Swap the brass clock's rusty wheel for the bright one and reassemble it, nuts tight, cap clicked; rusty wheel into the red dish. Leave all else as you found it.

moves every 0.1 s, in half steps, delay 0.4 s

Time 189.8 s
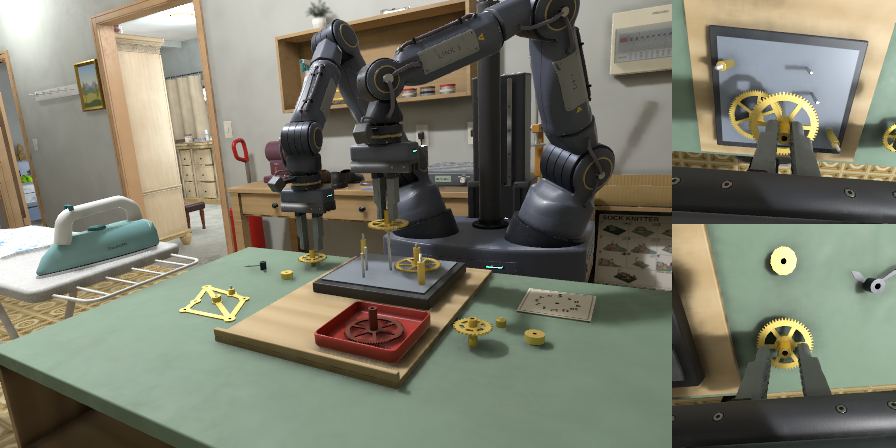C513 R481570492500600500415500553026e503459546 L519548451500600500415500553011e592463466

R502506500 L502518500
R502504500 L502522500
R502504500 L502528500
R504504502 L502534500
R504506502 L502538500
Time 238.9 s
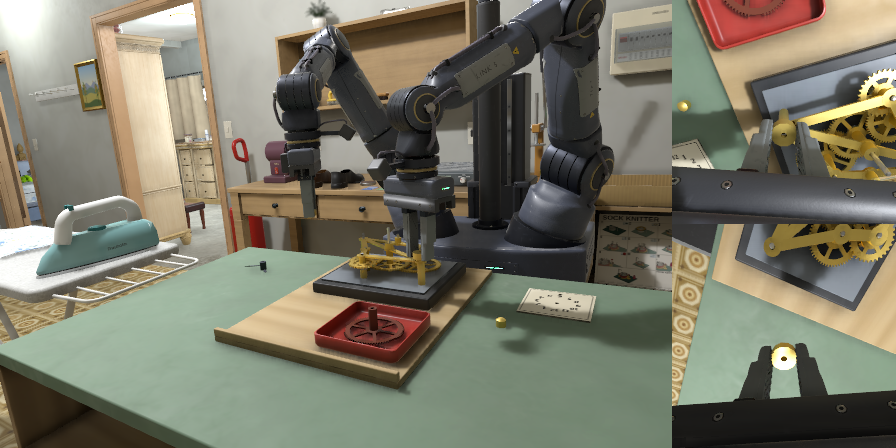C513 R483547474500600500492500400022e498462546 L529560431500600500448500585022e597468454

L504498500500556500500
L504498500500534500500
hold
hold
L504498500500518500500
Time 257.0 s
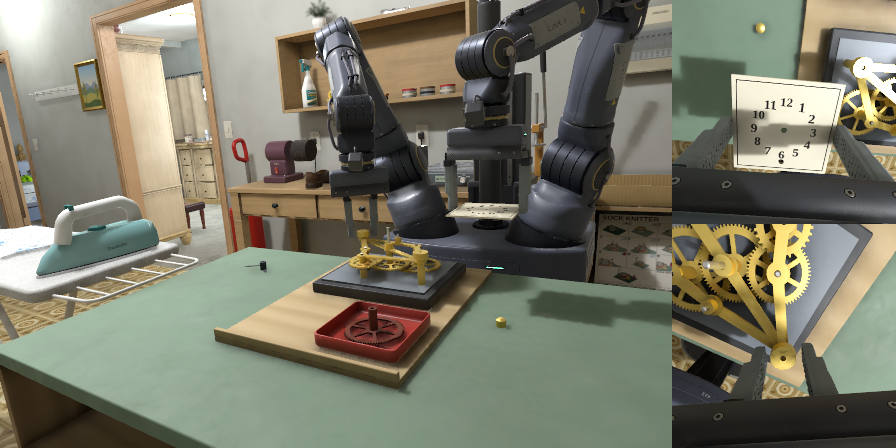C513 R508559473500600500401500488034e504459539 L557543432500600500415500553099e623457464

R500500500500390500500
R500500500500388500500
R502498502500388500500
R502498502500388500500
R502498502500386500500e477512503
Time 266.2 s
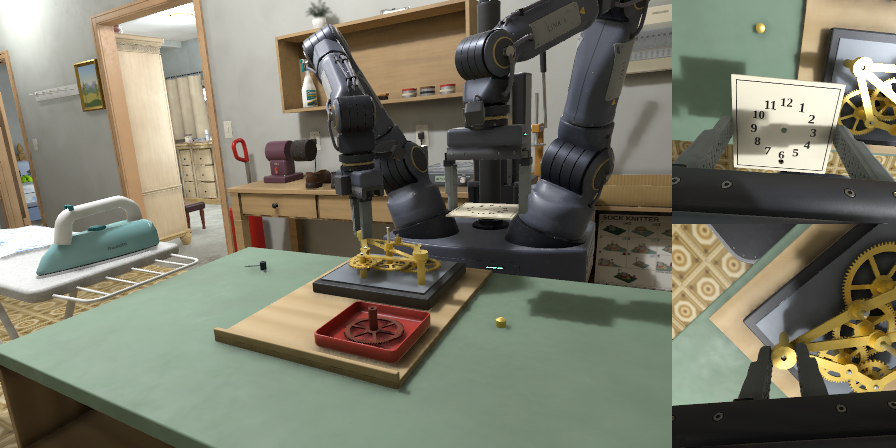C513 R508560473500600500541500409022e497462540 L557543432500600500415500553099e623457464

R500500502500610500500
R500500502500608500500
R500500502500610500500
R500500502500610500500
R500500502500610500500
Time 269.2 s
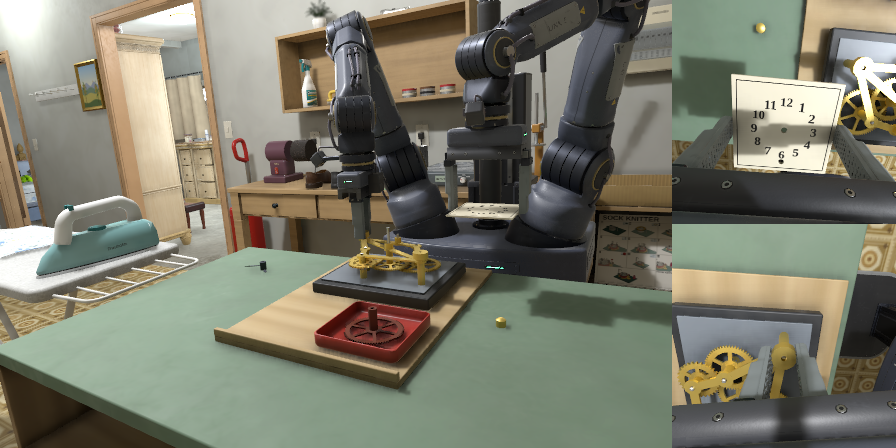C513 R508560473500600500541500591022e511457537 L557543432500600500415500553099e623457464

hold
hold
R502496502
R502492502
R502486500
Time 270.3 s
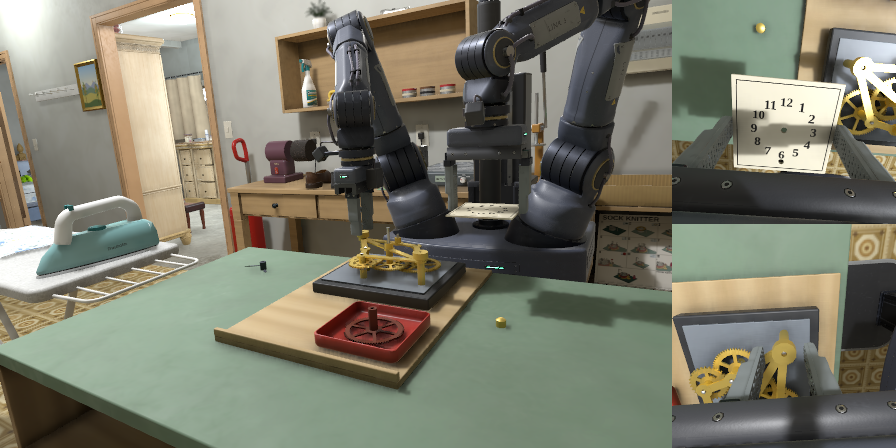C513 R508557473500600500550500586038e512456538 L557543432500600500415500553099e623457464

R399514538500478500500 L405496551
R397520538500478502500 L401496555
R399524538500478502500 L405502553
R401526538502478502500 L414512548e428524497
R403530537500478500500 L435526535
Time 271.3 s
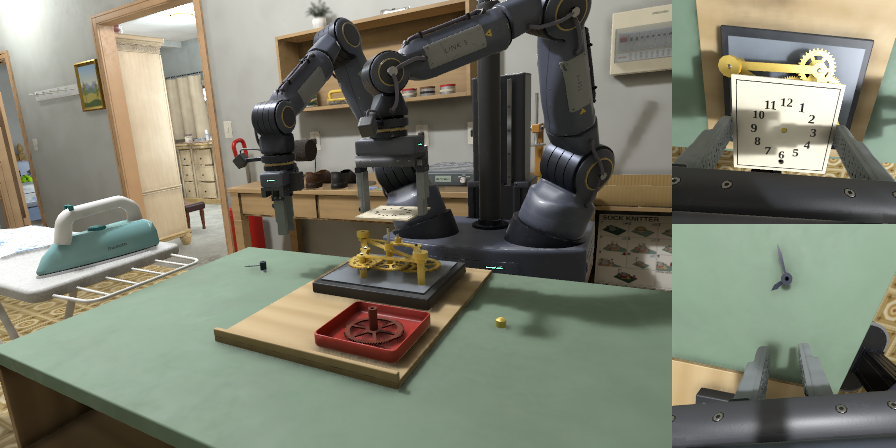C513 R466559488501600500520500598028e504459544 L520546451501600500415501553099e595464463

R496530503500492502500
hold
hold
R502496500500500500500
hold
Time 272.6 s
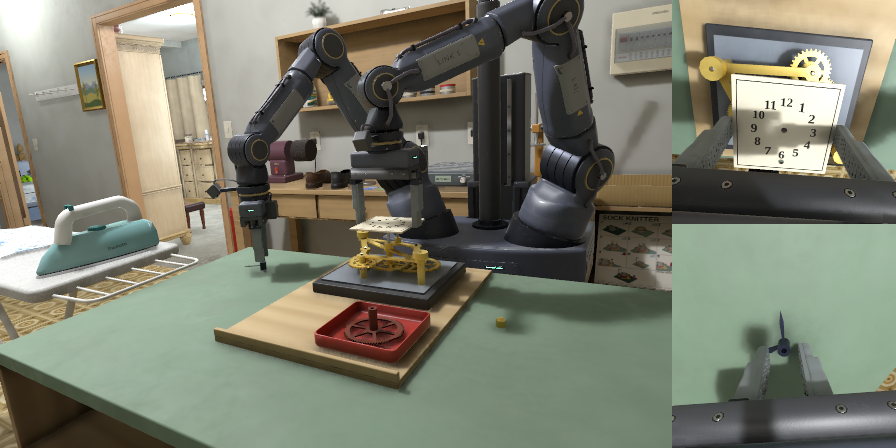C513 R453573493500600500503500600028e495464537 L519550452500600500415500553099e592465462

R504514500 L504514500
R502512500 L502518500
R502512500 L502520500
R502508500 L502520500
R504506500 L504520500
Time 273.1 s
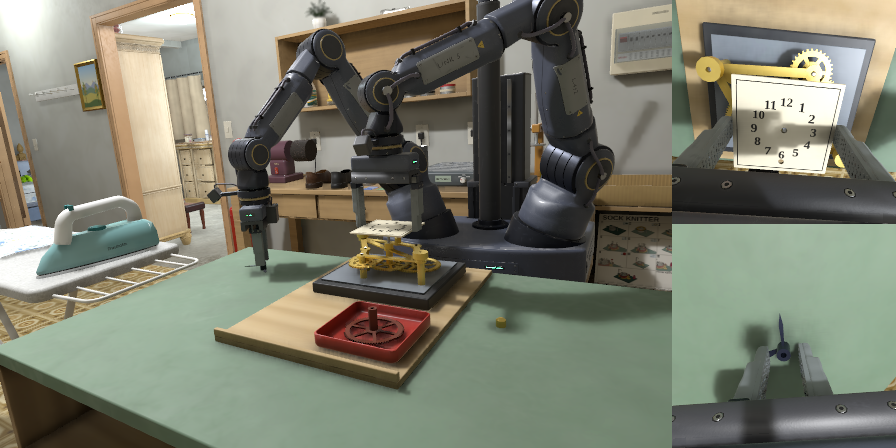C513 R453576493500600500503500600028e494465536 L519552452500600500415500553099e592465462

L504514500
L504508500
hold
hold
R502498500500498500472 L502498500500500500511
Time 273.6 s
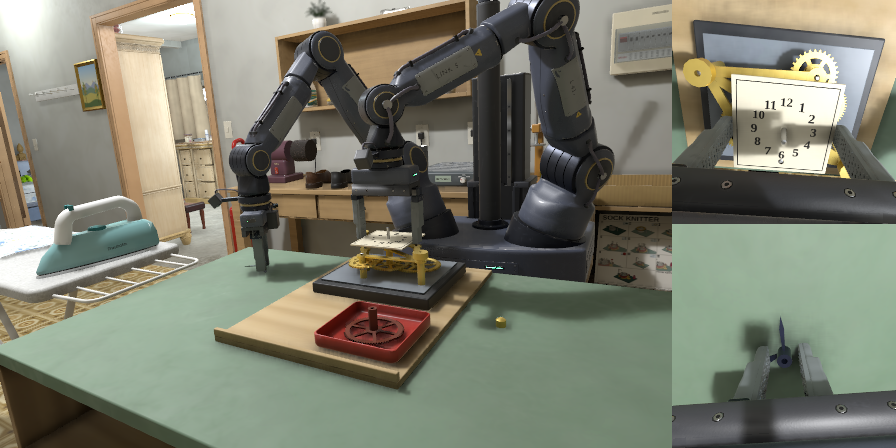C513 R453579493500600500504500600028e493466535 L519558452500600500415500553099e590467462

hold
hold
hold
hold
hold
hold
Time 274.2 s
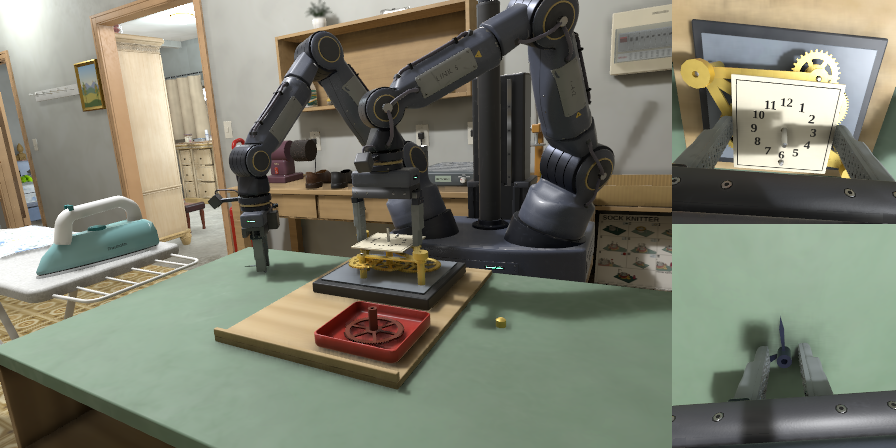C513 R453579493500600500503500600028e493466535 L519558452500600500415500553099e590467461

hold
R502496502 L502494502
R502494502 L504484502
R502488500 L504468500
R502480500 L504450500
R504464498 L507440495500500502460
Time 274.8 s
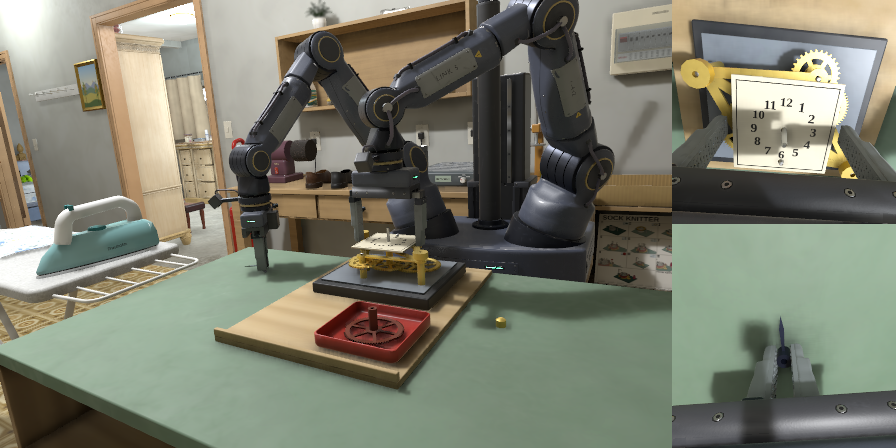C513 R453579493500600500503500600013e493466534 L519558452500600500415500553110e590467461

R508446497 L514440486500500500460
R524428489 L531452461500500500460
R541416477 L550472437500500500460
R561420463 L564494421500500500460
R578432453 L569508414500500500460
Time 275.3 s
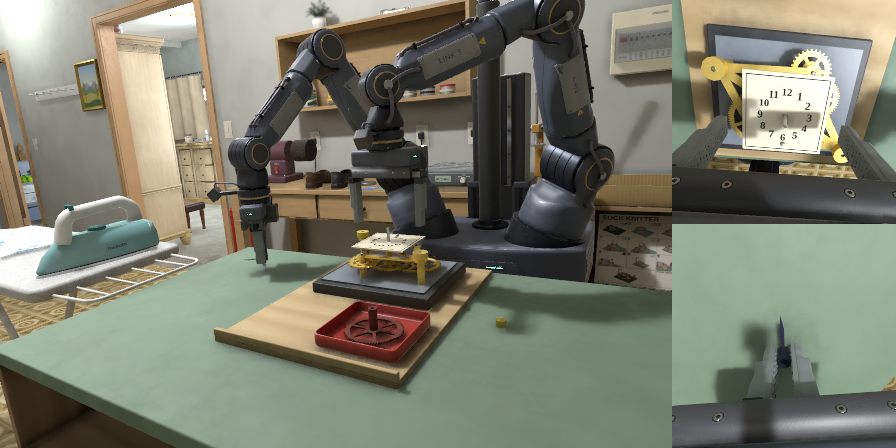C513 R453575493500600500503500600013e494465536 L519549451500600500415500553110e593465463

R589452448 L567518413500500500460
R591464446500502500500 L564522417500500500460
R593470445 L564528417500500500471
R595474445 L564532419
R597474443 L560544423
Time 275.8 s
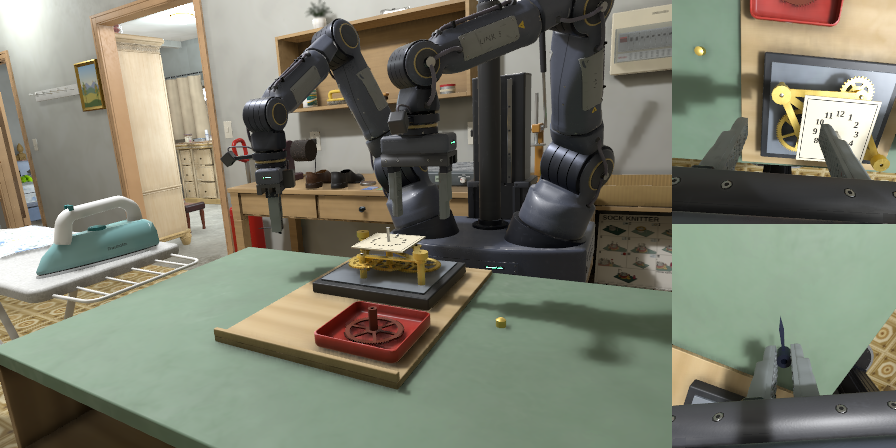C513 R467555484500600500503500600013e503459543 L532544433500600500415500553064e603463459

R595472443 L553560432
R593474445 L540574448
R593476445 L528582465
R593480445 L519582480
R589486446 L511570491
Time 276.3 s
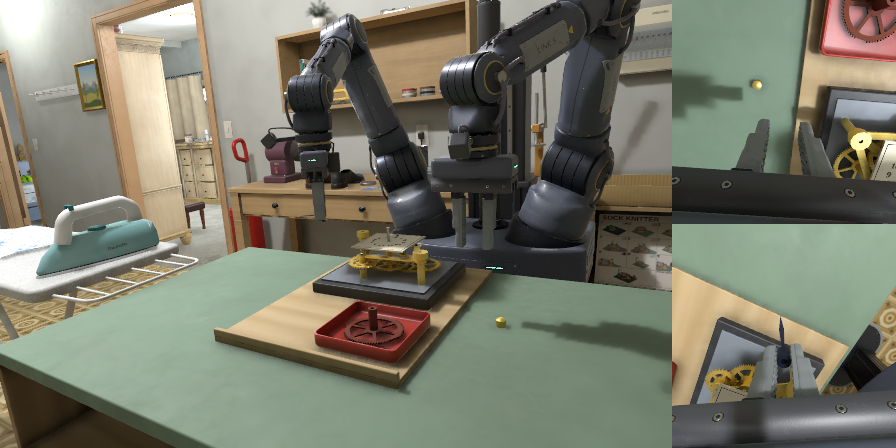C513 R491548470499600500504500600013e508457540 L548554412500600501415500553028e609465452

R576502457 L504546497
R552520470 L500518500
R530528483
R513524493
R504516500
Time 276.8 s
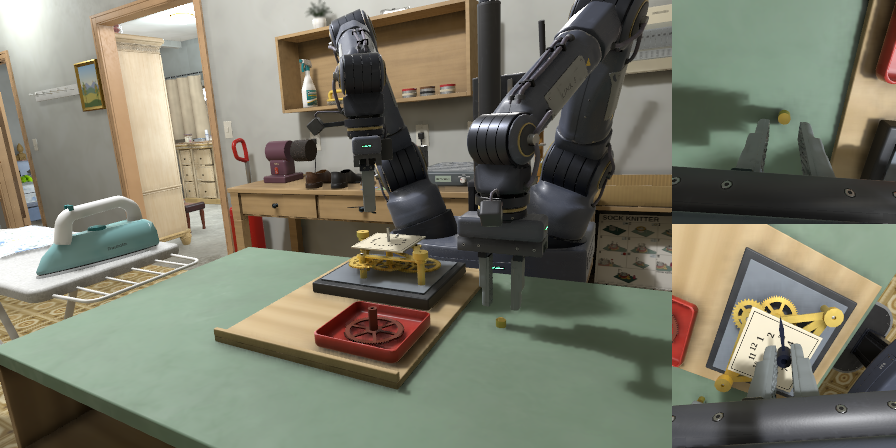C513 R513543455499600500504500600013e513457530 L553573405500600501415500553028e607471444

hold
hold
hold
hold
hold
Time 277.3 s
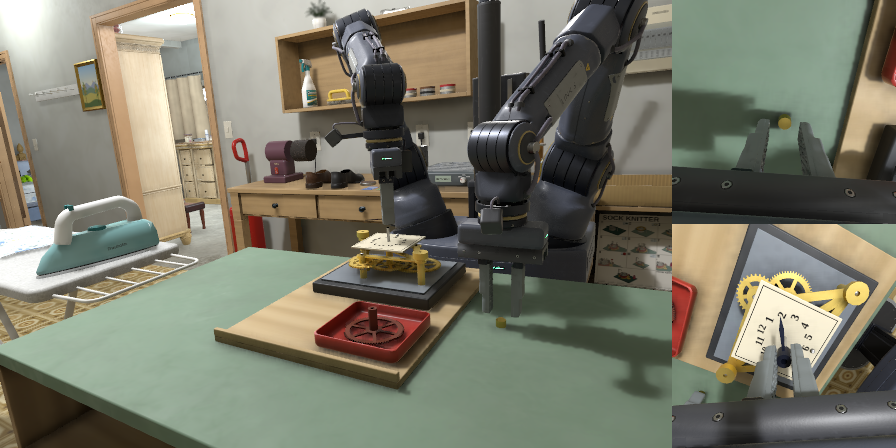C513 R519549452500600500504500600013e515459524 L553574405500600500415500553028e607472443

L500498502
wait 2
R500502502 L500502502
R500504502500498500500 L498506502
R500508504 L498508500
R500508502 L500510500
R500512502 L502510502
R500514502 L502512502
R502516502 L502510502
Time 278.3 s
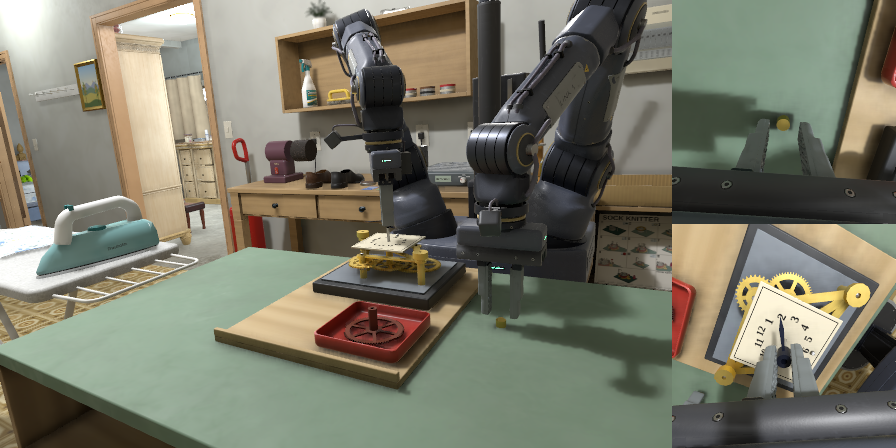C513 R519550452500600500503500600013e515459523 L553575405500600500415500553028e606473443

R502516502 L502510502
R502518502 L500508502
R500518502
R500512502
L502498502
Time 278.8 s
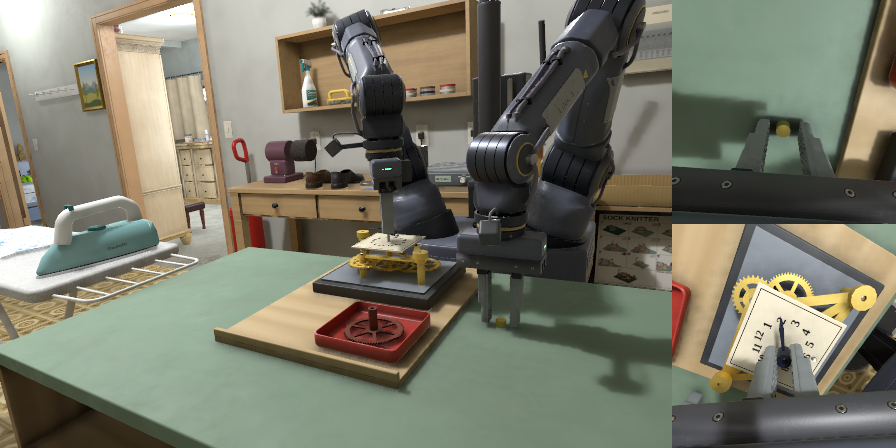C513 R519553452500600500503500600013e514459522 L553578405500600500415500553028e605474442

hold
R502498502500500500515 L502500502500500500472
hold
hold
hold
hold
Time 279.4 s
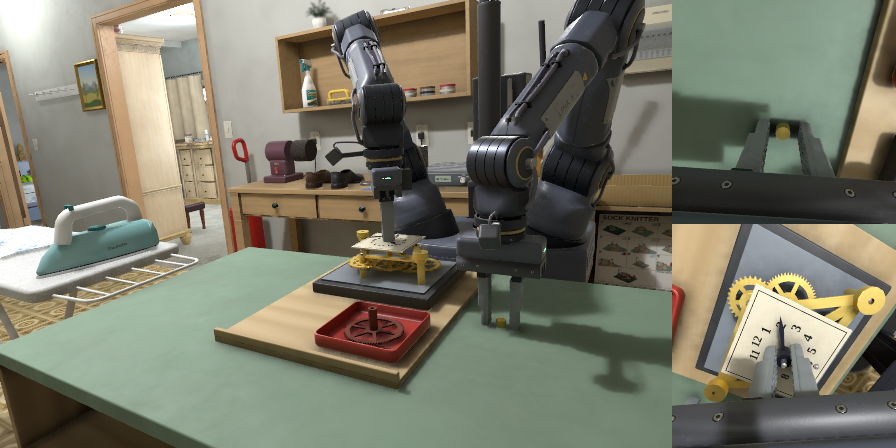C513 R519557452500600500503500600013e514460521 L553579405500600500415500553028e605474442

hold
R500496502
R500490502 L500494502
R500482502 L500490502
R502468500 L500482502
R500454502500496500540 L500474502
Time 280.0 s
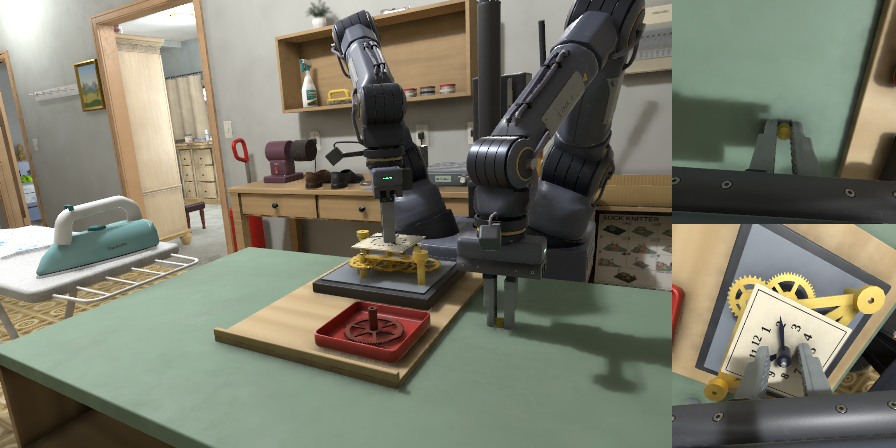C513 R519557452500600500503500600028e514460521 L553579405500600500415500553013e605474441

R495446507500484500540 L498458504
R484444514500470500540 L495442509
R464446530500462500540 L485424522
R447450542500460500540 L473418539
R433462552500460500540 L461424556
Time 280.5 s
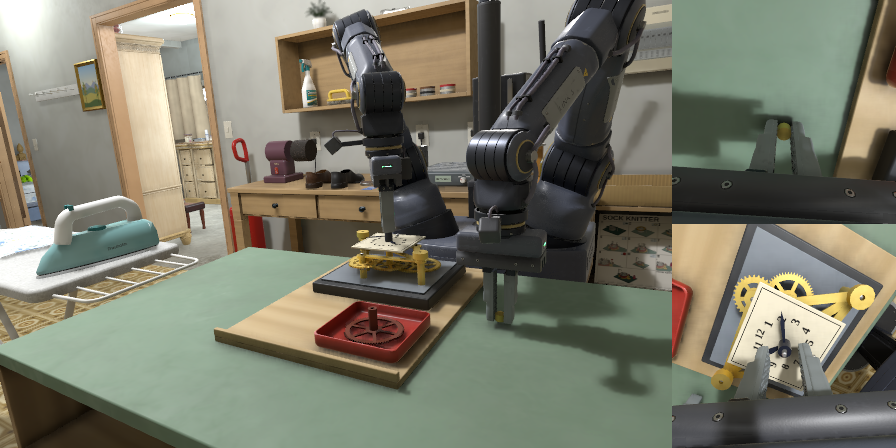C513 R519551452500600500502500600028e515459523 L553576405500600500415500553013e606473443

R429472556500460500540 L454438565
R429482558500460500528 L449452572
R426486560500458500500 L444460578
R427490558500460500500 L442466578
R429492558500460502500 L444468578e476496519
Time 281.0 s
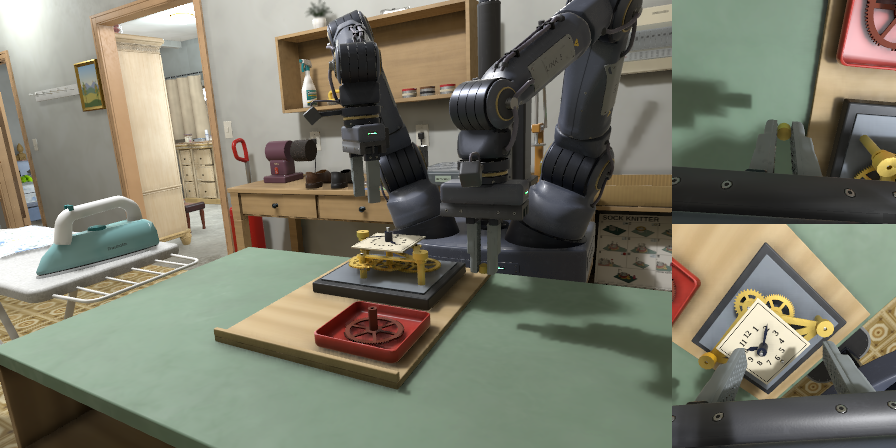C513 R509538460500600500471500596082e511457535 L548559412500600500415500553013e608467450

R433500554502460502500 L444470580
R437508551502460502500 L444472582
R455520537500460500500 L445480576
R471528525500462500500 L449490570
R489520511500476500500 L463506554
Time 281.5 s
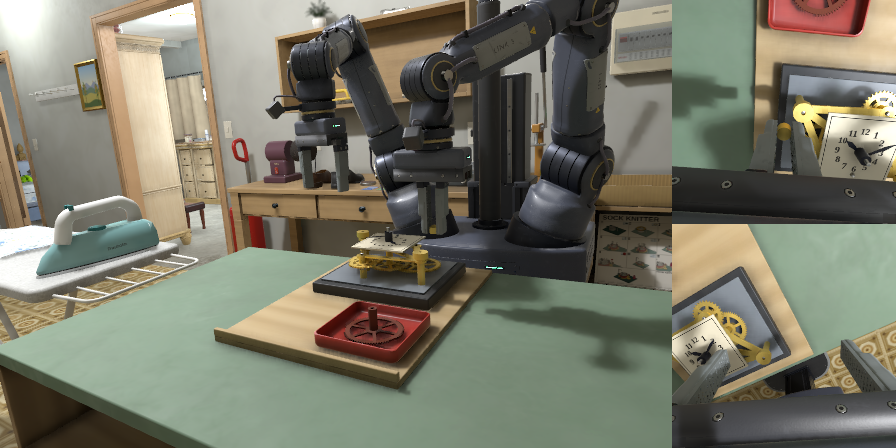C513 R490535474500600499439501580110e509456548 L534549431500600500415500553013e603464457

L478522536
L490524517
L497522506
R502498500
L504504500
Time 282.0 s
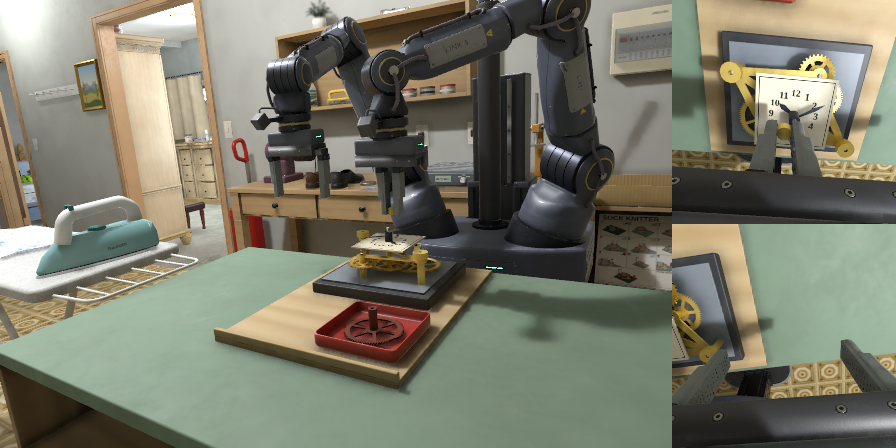C513 R479540483501600500417501556110e508457552 L520545450500600500415500553013e594464463

hold
hold
hold
hold
R504498500
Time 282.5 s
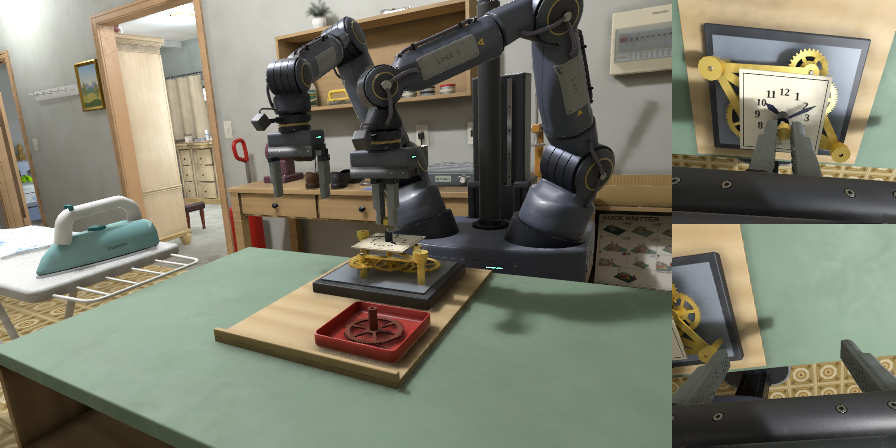C513 R479540483500600500417500556110e508457552 L519550452500600500415500553013e592465463

L504498498
R504498500
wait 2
L502500502
L502502502
L504504502
L504506500
L502508500
L502510500500500500510
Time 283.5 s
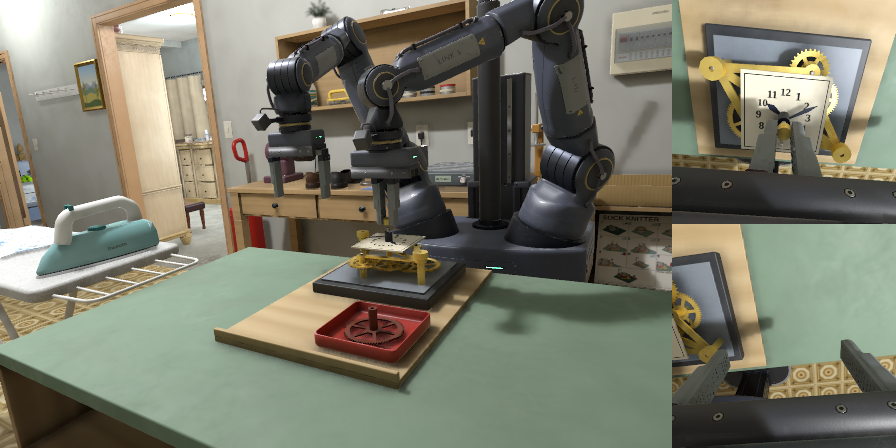C513 R479539483500600500417500556110e508457552 L519550452500600500415500553013e592465463

L502506500500500500507
hold
hold
hold
L502484502
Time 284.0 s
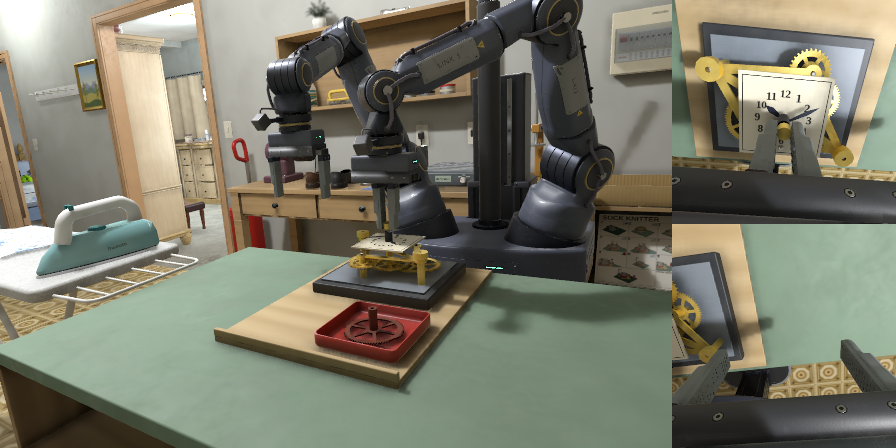C513 R479539483500600500417500556110e508457552 L519552452500600500415500553013e592465463

L502472500500500500480
L502476500
hold
L504498502
hold
L504504500
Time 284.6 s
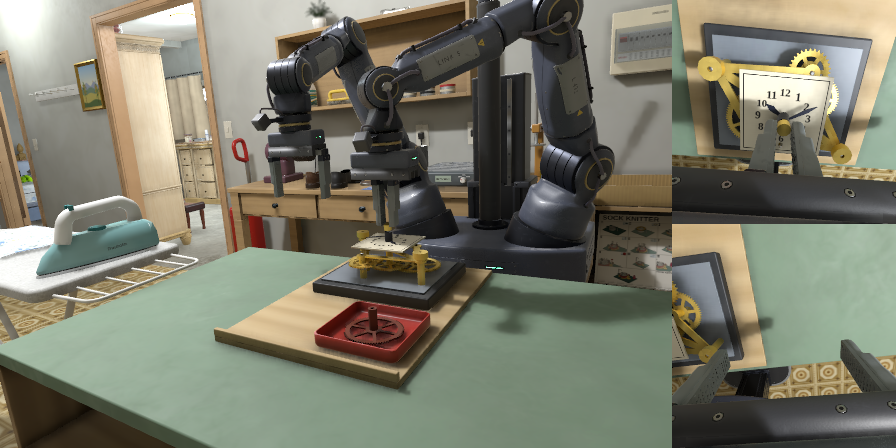C513 R479539483500600500417500556110e508457552 L519549452500600500415500553013e592465463

L502510500
L502516500
L504520500
L504518500
L504522500
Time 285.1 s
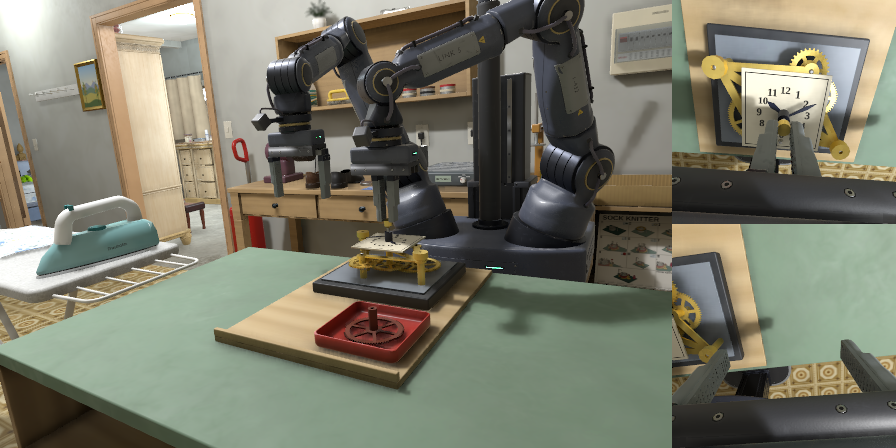C513 R479539483500600500417500556110e508457552 L519548452500600500415500553012e592465463

hold
L504522500
hold
hold
L504500500
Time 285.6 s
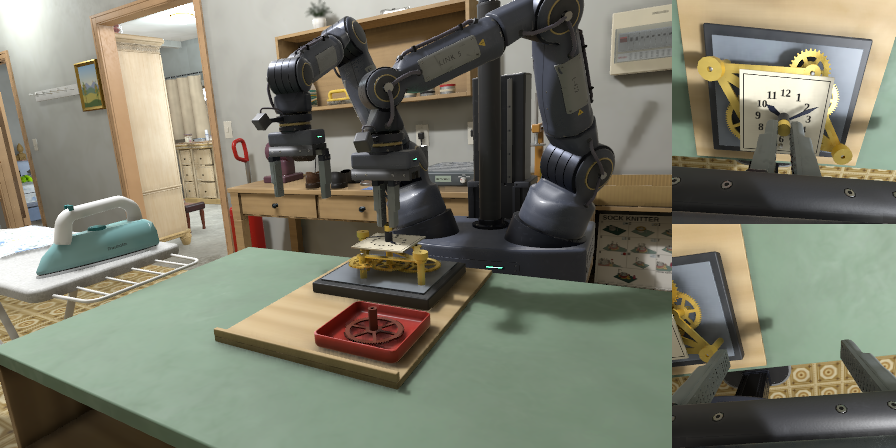C513 R479539483500600500417500556110e508457551 L519551452499600500415499553012e592465463

L502484500
L502470500
L504456500500500502540
L506444503498500502540
L512440503498500500540
L527428509500500500540
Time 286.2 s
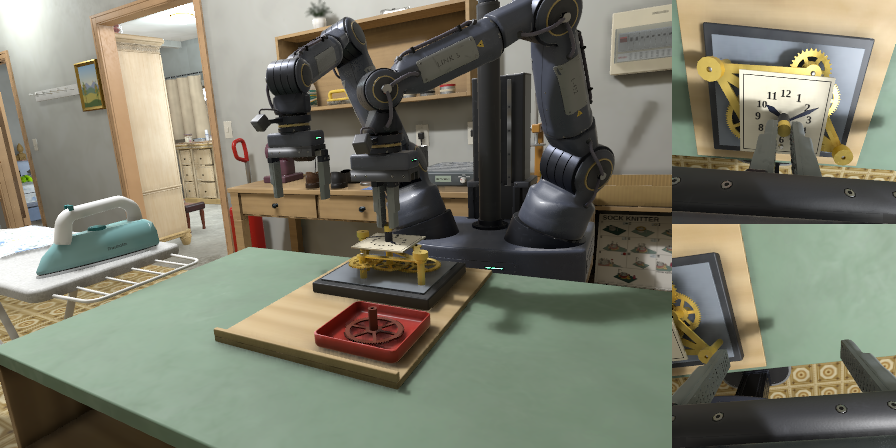C513 R479540483501600500417500556110e508457551 L519551452501600501415500553012e592465463

L544422515500500500540
L564428520500500500540
L578442525500500500540
L583462526500500500540
L580476526500500500540
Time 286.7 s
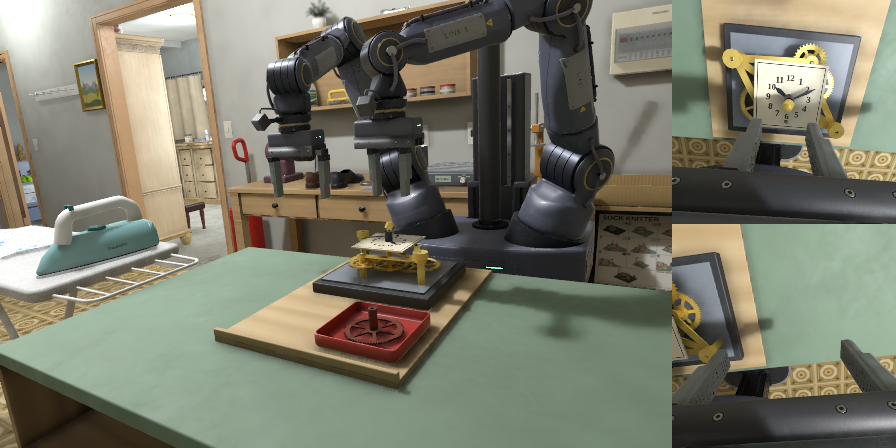C513 R479539483500600500417500556110e508457552 L522535453500600500415500553050e597462465

L560500519500500498531
L539520513
L519520506
hold
L502500500
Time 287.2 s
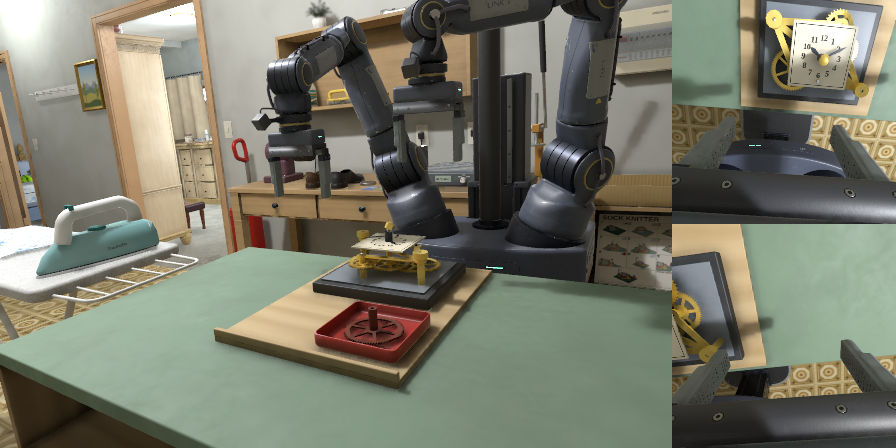C513 R479539483500600500417500556110e508457552 L539524458499600500415500553093e617456470

L502500500
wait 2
L484506496500484502460
L467512490500468502460
L447520486500460500460
L434524480500460500500
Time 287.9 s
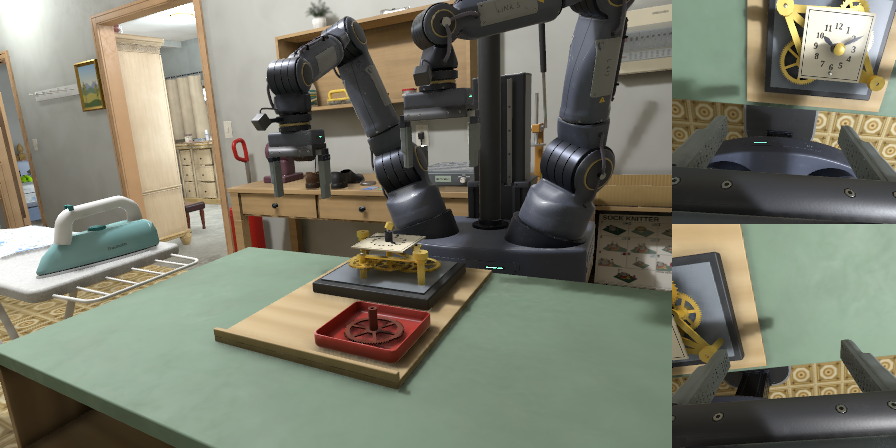C513 R479539483500600500417500556110e508457551 L544527459500600500415500553110e621455471

L426530479500462500460
L426538477500460500460
L438546482500460502461
L449556486500460502500
L471552492500462502500
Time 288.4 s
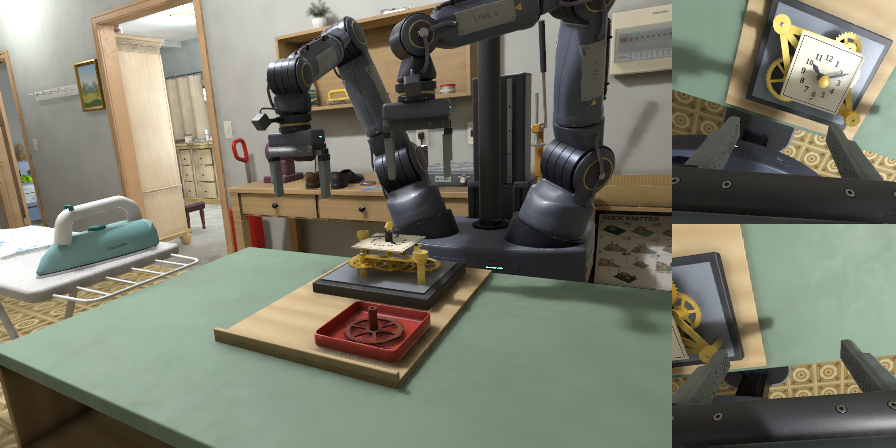C513 R479539483500600500417500556110e508457551 L532532456500600500404500527078e610457469

L487546494500462500500
L498524500500476502500
L502510500
hold
hold
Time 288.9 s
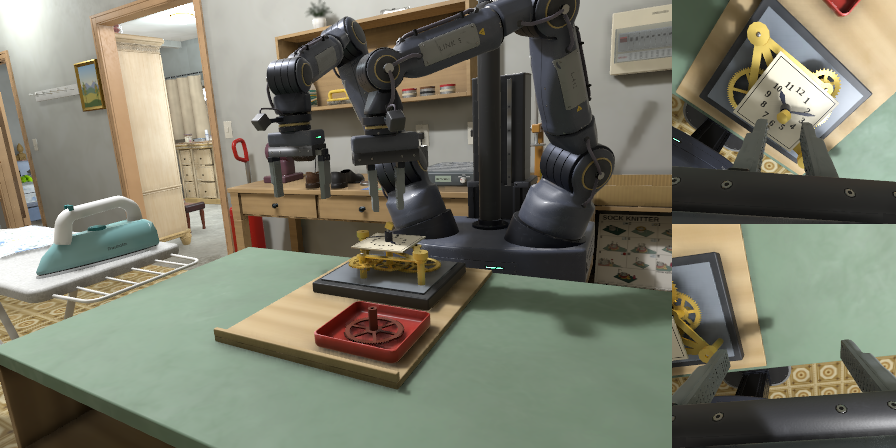C513 R479540483500600500417500556110e508457552 L519544452500600500400500492032e593462468

L502506500
L502514500
L504520500
L504518500
L504516502
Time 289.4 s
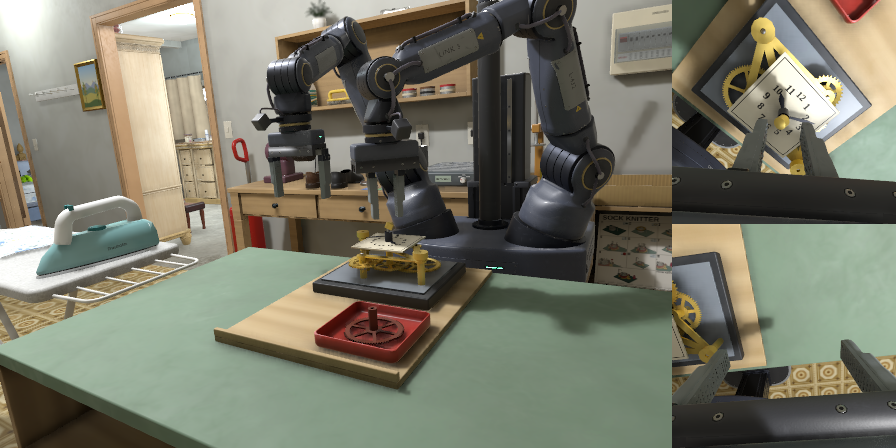C513 R479539483500600500417500556110e508457552 L519547452499600500401500485032e592463468

L502512502
hold
hold
L502498500500500500468
hold
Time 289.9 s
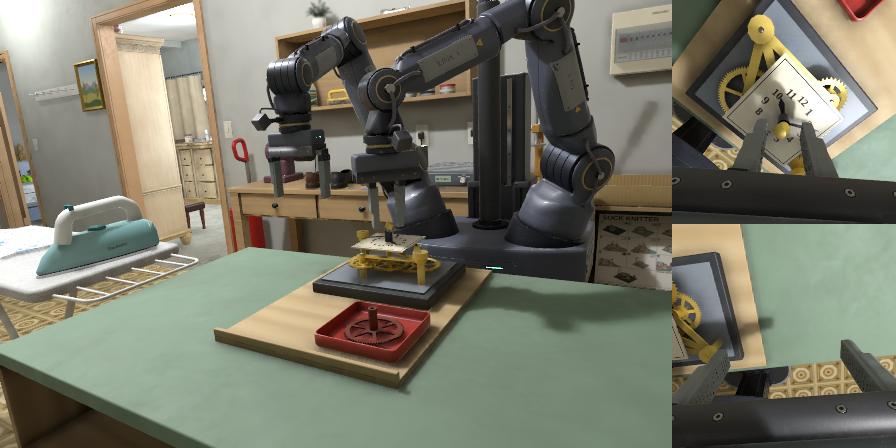C513 R479539483500600500417500556110e508457552 L519551452500600500401500485032e591464467

hold
hold
hold
hold
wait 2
L504506500
